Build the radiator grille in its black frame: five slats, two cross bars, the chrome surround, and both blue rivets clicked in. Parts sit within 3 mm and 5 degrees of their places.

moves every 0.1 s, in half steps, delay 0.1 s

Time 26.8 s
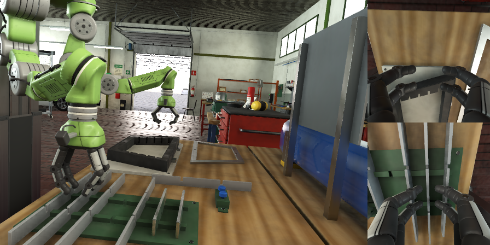C507 R445556392500600500400500507020t518482647i518518647m482518647r482482647e389500444 L478545595500600500600500492046t518531631i518469631m482469631r482531631e408499566

R500522500t500505500i500494500m500494500r500506500
R500520500t500505500i500494500m500494500r500506500
R498512499t500505500i500494500m500494500r500506500
R497506501t500505500i500494500m500494500r500506500
Rt500505500i500494500m500494500r500506500
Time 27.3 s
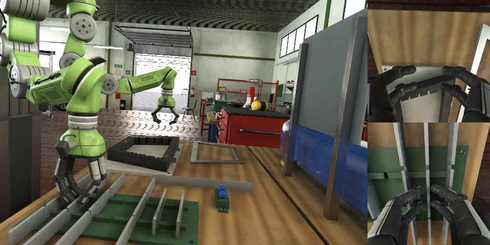C507 R445561391499600500400499507004t518490647i518510647m482510647r482490647e389502444 L478545595500600500600500492046t518531631i518469631m482469631r482531631e408499566

Rt500503499i500495498m500495498r500505498
Rt500507496i500488494m500488494r500512494
Rt500512493i500481489m500481489r500519489
Rt500514493i500480489m500480489r500521489
R498494499i500481490
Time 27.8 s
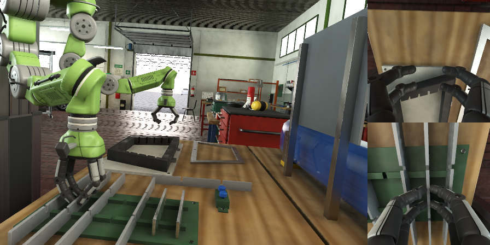C507 R445561392500600500400500507000t518491646i518508646m482508646r482491647e389502444 L478545595500600500600500492046t518531631i518469631m482469631r482531631e408499566

R498486499
R497474501
R497462501
R500456500
R500458500
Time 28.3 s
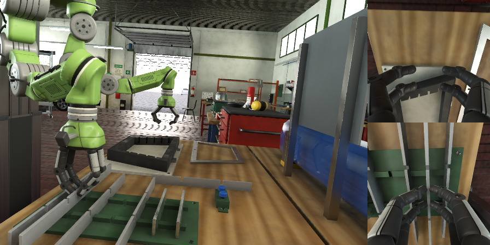C507 R445553391500600500400500507000t518491646i518508646m482508646r482491647e389499444 L478545595500600500600500492046t518531631i518469631m482469631r482531631e408499566

R497470501500500500500
R497484501
R498492499
hold
hold
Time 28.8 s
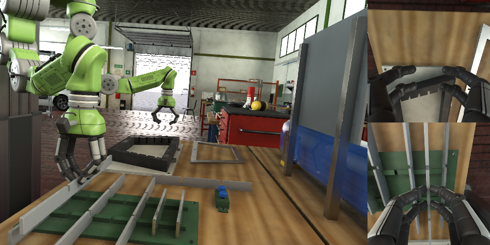C507 R445549391500600500400500507000t518491646i518508646m482508646r482491647e389497444 L478545595500600500600500492046t518531631i518469631m482469631r482531631e408499566

hold
R499492502
R503484508
R516484526
R532486546499500497500
R547492570500500496500
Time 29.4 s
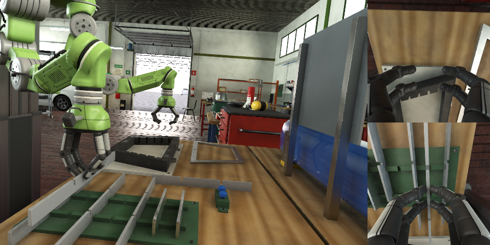C507 R449546397501600500400501507000t518491646i518508646m482508646r482491647e389497445 L478545595500600500600500492046t518531631i518469631m482469631r482531631e408499566

R556498586500500496500
R557498593500500496500
R554498594
R550498594502500496500
R545498594501500494500
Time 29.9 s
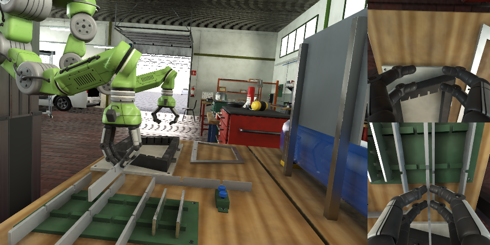C507 R464546421503600499400503507000t518491646i518508646m482508646r482491647e392499450 L478545595500600500600500492046t518531631i518469631m482469631r482531631e408499566

R542498597501500494500
R540498596501500494500
R537498597
R533500596503500495500
R527498598501500494500
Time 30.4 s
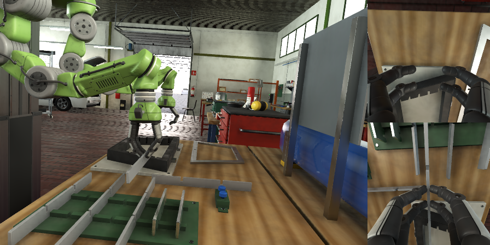C507 R476546448508600499401508507000t518491646i518508646m482508646r482491647e396501455 L478545595500600500600500492046t518531631i518469631m482469631r482531631e408499566

R523498598501500494500
R520498599
R519498598502500496500
R516498599501500494500
R510498600
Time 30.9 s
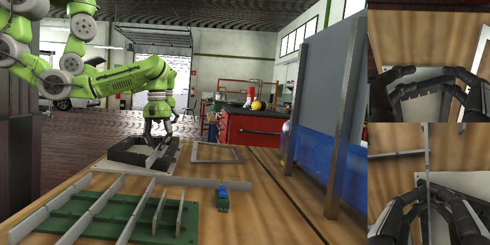C507 R482546475512599498401512508000t518491646i518508646m482508646r482491647e401502462 L478545595500600500600500492046t518531631i518469631m482469631r482531631e408499566

R506498600503500495500
R503498601503500495500
R500498599500500496500
R498498598500500496500
R494498594
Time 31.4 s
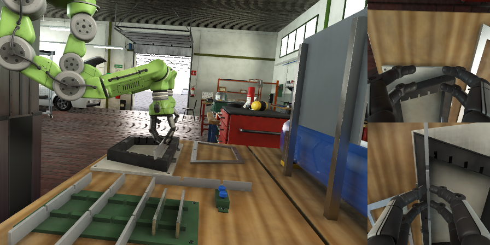C507 R483546503515599498401515508000t518491646i518508646m482508646r482491647e405502472 L478545595500600500600500492046t518531631i518469631m482469631r482531631e408499566

R491498586502500496500
R492498571503500495500
R490498558
R491498543
R494500529501498498500
